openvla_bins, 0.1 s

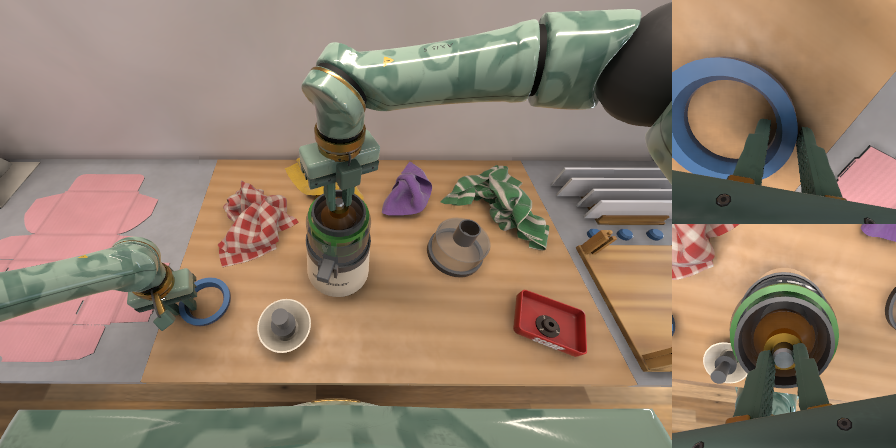R 5 -42 520, 0 58 82, 93 -30 22, 19. L -343 187 665, 0 58 81, -95 25 -18, 26. Base. Head 0 54. Camera 662, 0 -58 -81

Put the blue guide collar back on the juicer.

128 128 128 128 128 128 0 128 128 128 128 128 128 0 128 128 128 128 128
